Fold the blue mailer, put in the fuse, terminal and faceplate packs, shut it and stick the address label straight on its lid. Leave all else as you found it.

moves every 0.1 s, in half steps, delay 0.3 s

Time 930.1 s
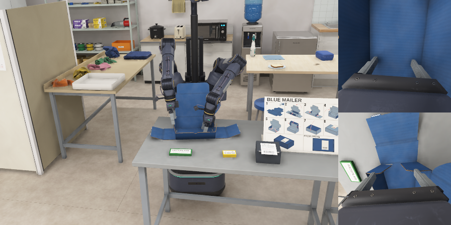C523 R495704701512598487510512599109e491599772 L539725699474597502507500600095e600628747

R502530513500500500500
R503528511502498501482
R504530514506498500500
R505528510509498498491
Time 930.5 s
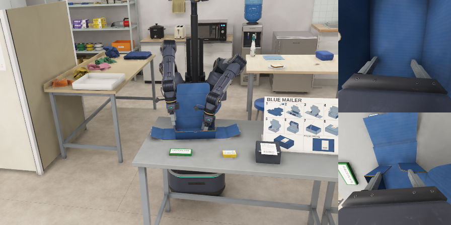C523 R495706702510599492509507599071e493602770 L539725699474597502507500600095e600628747

R505530510511498499500
R506526508508498500500 L502524509
R506526508 L499504510500502500500
R507528506 L498476512500502500460
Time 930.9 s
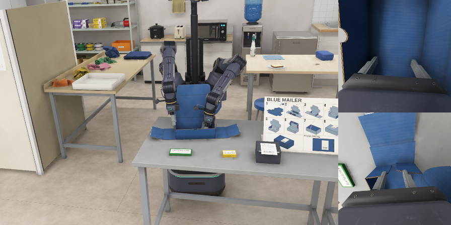C523 R495708703510599496509503600046e493604769 L539725699474597502508500600095e600628747

L507434511500500500460
L520394504500498500460
L542386500503490503500
L561400497507480504500
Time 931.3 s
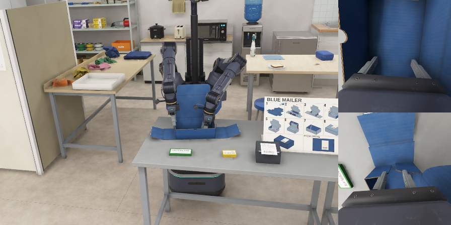C523 R495708703510599498508501600045e493605768 L539722701474597502508500600095e600627748

L581430493517458507460
L590464493524438511460
L598488492530426513460
L602496495530426513460
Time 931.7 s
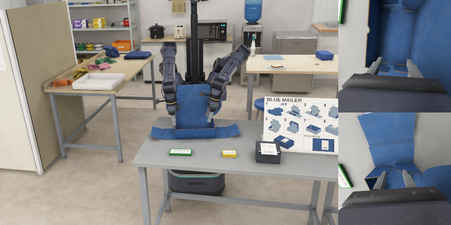C523 R495708703510599498508501600045e493605768 L547703700473596502501498600069e607614755

L604506502530426511460
R506526508502500499500 L601514511531424509465
L596524522534426506500
L596532529536426505500
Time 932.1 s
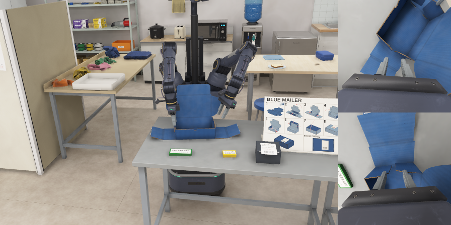C523 R495708703510599498508501600045e493605768 L569698699462592504450476584028e619611760

L590538533536428505500
L583544529534432504500
L568568522525452501500e535534502
L546590514515474500500
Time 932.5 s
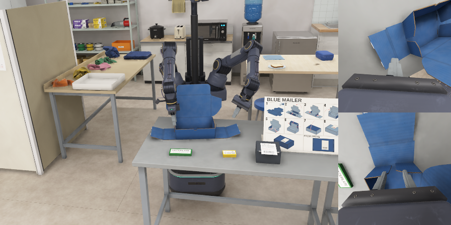C523 R496708703510599498508501600045e493604768 L589703704456590504419458540000e629610766

L521574508
L505542504
L500512500498500499500
hold
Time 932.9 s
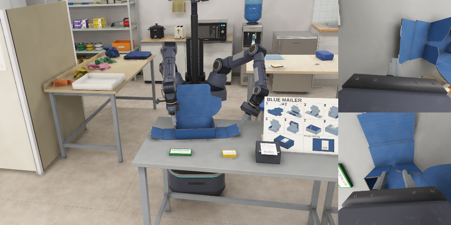C523 R496708703510599498508501600045e493605768 L601718708453588504412453507000e636617767

hold
hold
hold
hold
L498500501
